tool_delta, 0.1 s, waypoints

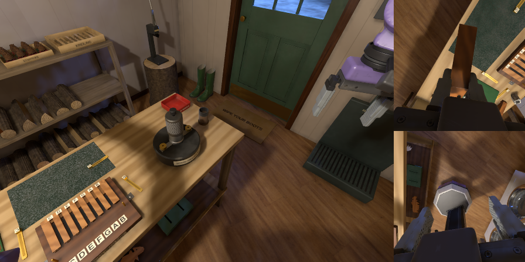R 339 280 320, 0 100 0, 95 0 -32, 94. L -649 364 321, 1 100 0, 93 -1 -36, 27. Base. Camera 1488, 0 73 69, 100 0 0

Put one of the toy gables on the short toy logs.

R499499499500500500500 L500501499500500500491 B500500605
